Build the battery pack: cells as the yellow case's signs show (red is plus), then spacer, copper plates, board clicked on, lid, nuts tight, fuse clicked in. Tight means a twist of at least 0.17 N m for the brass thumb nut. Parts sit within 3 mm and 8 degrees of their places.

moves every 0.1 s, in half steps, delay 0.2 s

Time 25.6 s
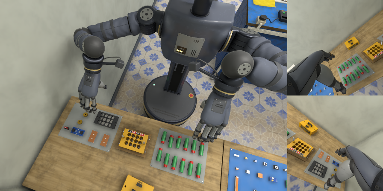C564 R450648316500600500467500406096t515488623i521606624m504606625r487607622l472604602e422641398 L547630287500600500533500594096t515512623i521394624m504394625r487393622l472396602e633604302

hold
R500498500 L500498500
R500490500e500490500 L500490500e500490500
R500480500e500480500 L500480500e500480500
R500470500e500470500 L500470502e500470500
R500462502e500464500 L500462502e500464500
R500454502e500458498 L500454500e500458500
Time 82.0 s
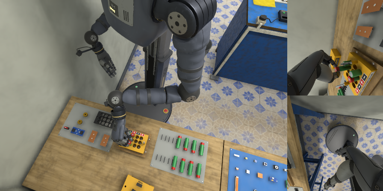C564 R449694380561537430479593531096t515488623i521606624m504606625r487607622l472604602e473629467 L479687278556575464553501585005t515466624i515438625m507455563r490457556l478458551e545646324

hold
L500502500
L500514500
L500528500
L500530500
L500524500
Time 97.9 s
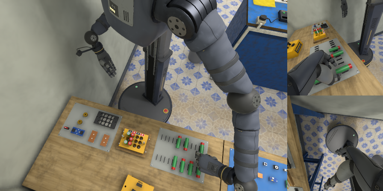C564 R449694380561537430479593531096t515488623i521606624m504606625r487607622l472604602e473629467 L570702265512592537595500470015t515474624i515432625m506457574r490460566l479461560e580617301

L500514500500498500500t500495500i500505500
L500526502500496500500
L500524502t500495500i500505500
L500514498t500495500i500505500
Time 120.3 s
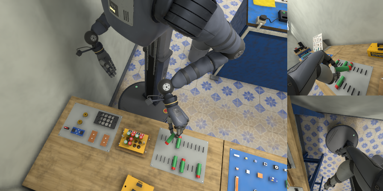C564 R449694380561537430479593531096t515488623i521606624m504606625r487607622l472604602e473629467 L528677285504589454456542579005t515468624i516441625m506455563r490458557l478459551e586624358

L422484499510540457500
L422486499510540455500t502488497i502511497e460542449
L422488499512540455500t501493498i501506498
L420492499512540457500t501492498i501507498
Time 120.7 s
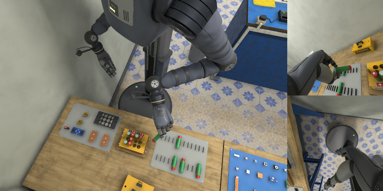C564 R449694380561537430479593531096t515488623i521606624m504606625r487607622l472604602e473629467 L512672285520588457495545589005t515468624i516441625m506455563r490457556l478459551e578633348

L421496501512540457500t501493498i501507498
L421498501510540457500t501492498i501508498
L421500501510540457500t501490497i501510497
L423506501510540457500t502488497i502512496
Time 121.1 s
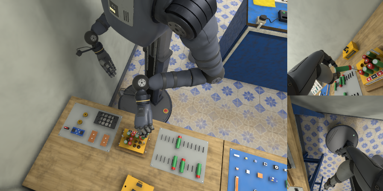C564 R449694380561537430479593531096t515488623i521606624m504606625r487607622l472604602e473629467 L496671285536582456534533588006t516468624i516439625m506455563r490457556l478459551e566641339

L425512500512538457500t502486496i503514495
L437524500511536459500t502484495i503516494
L451532501508530466500t502483494i503518493
L474526503504518481500
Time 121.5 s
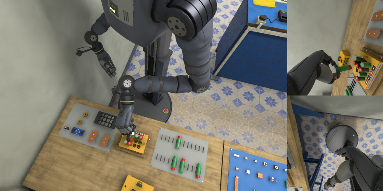C564 R449694380561537430479593531096t515488623i521606624m504606625r487607622l472604602e473629467 L480672285547573450564510576005t516467624i516440625m506455562r490457556l478459551e552646332

L492512502
Lt501486495i501515494
L502502500t501492498i500509497
Lt501494499i500507498
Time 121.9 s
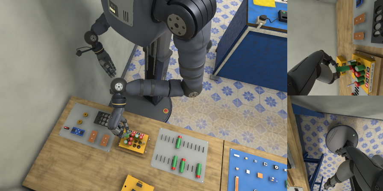C564 R449694380561537430479593531096t515488623i521606624m504606625r487607622l472604602e473629467 L476676285550568446573500568005t516467624i517440625m506455562r490457556l478459551e549647330

Lt501493498
L500500500500500502500
L500504500501500506500
L502510500504500509500
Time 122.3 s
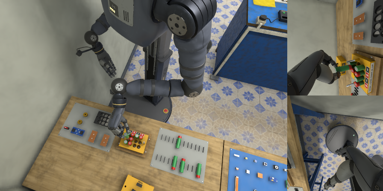C564 R449694380561537430479593531096t515488623i521606624m504606625r487607622l472604602e473629467 L476677285550568447573500568006t516468624i516439625m506455562r490457556l478459551e550647330

L502524500502500508500
L500536500
L500540500
L498534500
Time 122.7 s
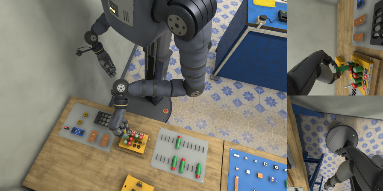C564 R449694380561537430479593531096t515488623i521606624m504606625r487607622l472604602e473629467 L476680285547571447573503568006t516468624i516439625m506455562r490457556l478459551e552646330

L500526500
L500520500
hold
L500504500
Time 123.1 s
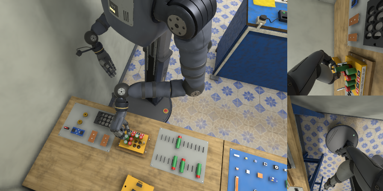C564 R449694380561537430479593531096t515488623i521606624m504606625r487607622l472604602e473629467 L476687285547571447573503568006t516468624i516439625m506455562r490457556l478459551e551646331

hold
hold
L500510500
L500520500
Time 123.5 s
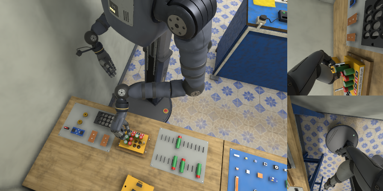C564 R449694380561537430479593531096t515488623i521606624m504606625r487607622l472604602e473629467 L476688285546571447573503568006t516468624i516439625m506455562r490457556l478459551e551646331

hold
L500504500
hold
hold
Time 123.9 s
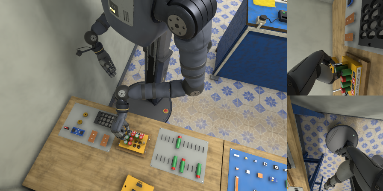C564 R449694380561537430479593531096t515488623i521606624m504606625r487607622l472604602e473629467 L476691285546571447573503568006t516468624i516439625m506455562r490457556l478459551e551646331

L500500500t500497499i500504499
L500502500t499500500i500501500
Lt500501500i500498500
Lt500502500i500497500
Lt500503500i500496500
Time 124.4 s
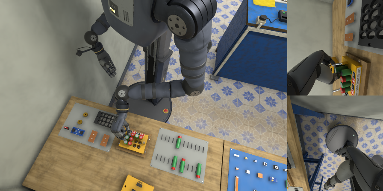C564 R449694380561537430479593531096t515488623i521606624m504606625r487607622l472604602e473629467 L476691285546571447573503568008t516470624i516439625m506455562r490457556l478459551e551646331

Lt500503500
Li500497500
Lt501500500
Li500498500
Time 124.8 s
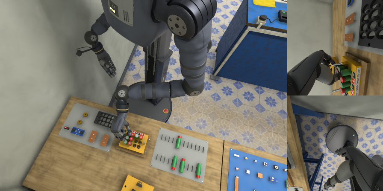C564 R449694380561537430479593531096t515488623i521606624m504606625r487607622l472604602e473629467 L476691285546571447573503568013t516473624i516435625m506455562r490457556l478459551e551646331

hold
L502486500
L502462500
L523454492500494508500t500501500m500501503r500501502l500501501
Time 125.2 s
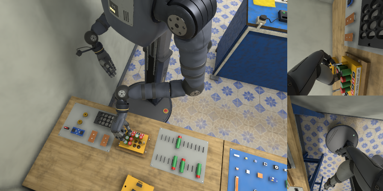C564 R449694380561537430479593531096t515488623i521606624m504606625r487607622l472604602e473629467 L476690285546571447573503568013t516472624i516433625m506455562r490457556l478459551e551646331

L555464481497484519500t499501500m500501506r500501504l500501503
L580480472493472530500m500500507r500503505l501503504
L588488469489462541500t499501500m500500503r500501506l501501505
L588492469488458545500m500500502
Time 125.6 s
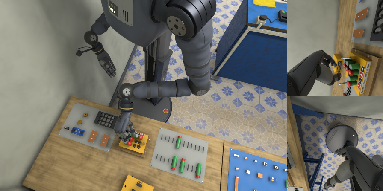C564 R448694380562537430479593531096t515488623i521606624m504606625r487607622l472604602e473629467 L485683282543576451564513576013t516473624i516433625m506456568r490459560l478460554e561643332

L586494471490458545500m500500502r500499503l500500503
L586498471490458545500r500500502
L588500471488458545500m500500502r500500502l500500502
L588502473488458545500i499500500m500500502
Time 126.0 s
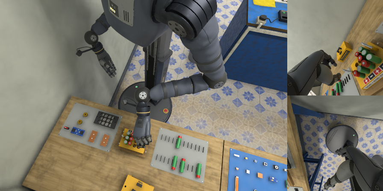C564 R449694380562537430479593531096t515488623i521606624m504606625r487607622l472604602e473629467 L503682275530585457530535589014t516473624i516433625m507456571r490459565l479461558e575636337

L588504473490458545500m500500502
L587506473490456545500m500500502
L587508473490456545500
L587510473490458545500
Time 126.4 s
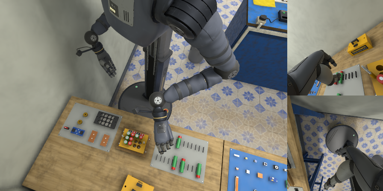C564 R449694380561537430479593531096t515488623i521606624m504606625r487607622l472604602e473629467 L524683269512589457483545588014t516473624i515433625m507456573r490459566l479461560e583629345

L587510473488458545500
L587514473488458545500
L587518473490458545500
L585522474490458545500
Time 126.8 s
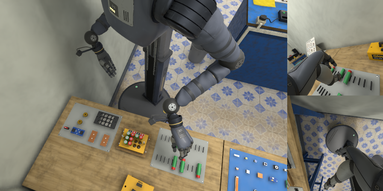C564 R449694380561537430479593531096t515488623i521606624m504606625r487607622l472604602e473629467 L540685263498588452448540575014t516473624i515433625m507456574r490459566l479461560e587625352

L583526476490456545500
L579532479490456545500
L573540478490458545500
L560552482489462541500
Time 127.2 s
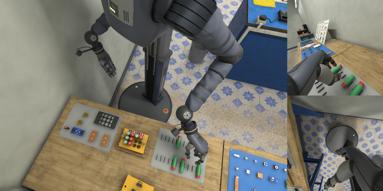C564 R449694380561537430479593531096t515488623i521606624m504606625r487607622l472604602e473629467 L559692257484580442414518548014t516473624i515433625m507456574r490459566l479461560e585625358

L540560488492468534500
L520550496496478523500
L506528499498488511500
hold
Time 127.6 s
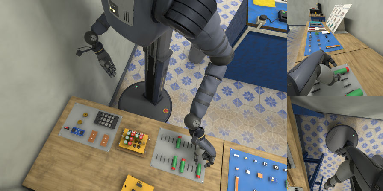C564 R449694380561537430479593531096t515488623i521606624m504606625r487607622l472604602e473629467 L566702254480574435405500530014t516473624i515433625m507456574r490459566l479461560e579631359

hold
hold
L500516500t499496500i500505500
L498528500
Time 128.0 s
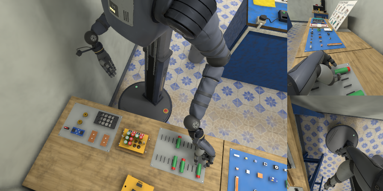C564 R449694380561537430479593531096t515488623i521606624m504606625r487607622l472604602e473629467 L566703254480573435404500528014t516473624i515433625m507456574r490459566l479461560e578632359

L498524498i501505500
L498512498t500497500i501505500
Lt500497500i500505500
L500504502t500501500i500502499
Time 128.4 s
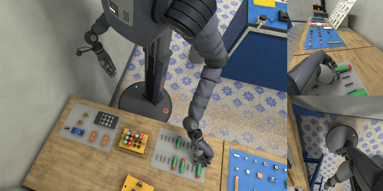C564 R449694380561537430479593531096t515488623i521606624m504606625r487607622l472604602e473629467 L566707254480573435404500529007t515469624i516438626m507456574r490459566l479461560e576633357

Lt500494498i501508497m500500499r500500499l500500499
L500500500t501486495i503515494m500500497r500500497l501500497
L498480500503502495500t500481493i503518493
L496458499506508489500t500485495i502515495m500500497r500500497l501499497
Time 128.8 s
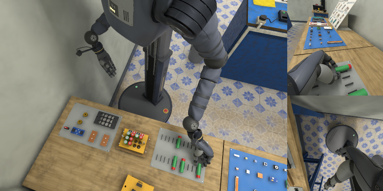C564 R449694380561537430479593531096t515488623i521606624m504606625r487607622l472604602e473629467 L566707254480573435404500529005t516469624i516440625m507456572r490459564l479461558e576633358

L480436504510520476500t500492498i501509497m500500497r500500497
L463424507515532462500t501494499i501507498m500500497l500500498
L445428511518536458500t501492498i501510497m500500497r499500497l500500498
L433438513518538458500t502489497i502511496m500500497l500500498
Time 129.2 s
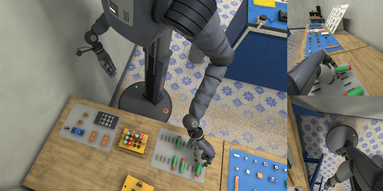C564 R449694380561537430479593531096t515488623i521606624m504606625r487607622l472604602e473629467 L562696255485581443410513542005t514469624i516440625m507456569r491459561l479460555e583628357

L425448514518538456500t502486496i502513496m500500497r500499497l500499498
L419454515518536456500t502484495i502515495m500500497l500499498
L416462518520536457500t502482494i503516494r500499498
L414468519520538457500i503518493m500499498l500499499
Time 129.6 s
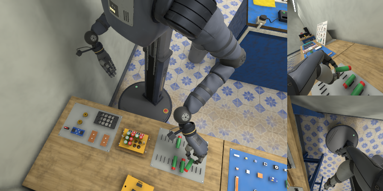C564 R449694380561537430479593531096t515488623i521606624m504606625r487607622l472604602e473629467 L547684259499590457432532566005t515468624i516441625m507456565r490459558l479459552e587625349

L412472519518538456500r499499499l500499499
L410476519518536456500i503517493
L410480521520536457500
L408482522520538457500
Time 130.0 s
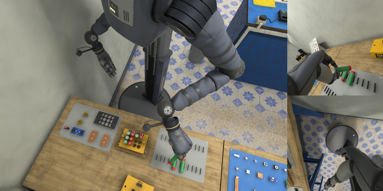C564 R449694380561537430479593531096t515488623i521606624m504606625r487607622l472604602e473629467 L530678264519592467464538585005t515468624i516441625m507455563r490458556l478458551e583629338

L408486522520538457500t502485495i502514495r500499499e438538461
L408488522520536457500t502491497i501508497e421550493
L409492524520536457500t502493498i501506498e412552509
L407494526518538456500e409546513
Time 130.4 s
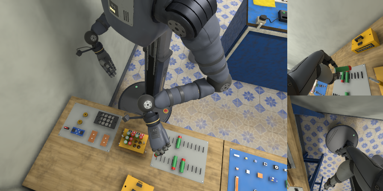C564 R449694380561537430479593531096t515488623i521606624m504606625r487607622l472604602e473629467 L511675269540587472500530595006t515468624i516441625m507455563r490457556l478458551e569638331

L409498526518538456500t501493498e412536498
L411502523518536458500e417526483
L422512519517532462500
L440518516514528469500t500492498i501508497
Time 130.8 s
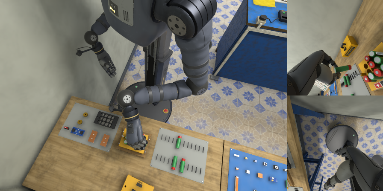C564 R449694380561537430479593531096t515488623i521606624m504606625r487607622l472604602e473629467 L492674274559575470533512594006t516469624i516440625m507455563r490457556l478458551e550646330

L467516510509516482500i501507498
L489510504t500493498
hold
Li501508498
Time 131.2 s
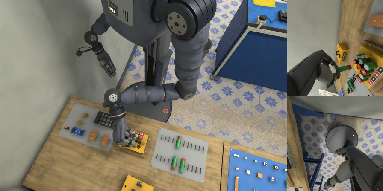C564 R448694380561537430479593531096t515488623i521606624m504606625r487607622l472604602e473629467 L484676276566568467545500589006t515469624i516440625m507455563r490457556l478458551e543648328

L502500500502500502500
hold
hold
L500504500499500506500
